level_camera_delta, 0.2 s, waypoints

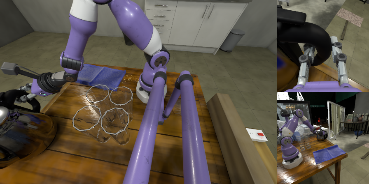R -415 279 209, -93 30 -20, -28 -25 93, 26. Camera 400, 0 78 63, 100 0 0

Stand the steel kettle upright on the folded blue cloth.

R500480510499500500474
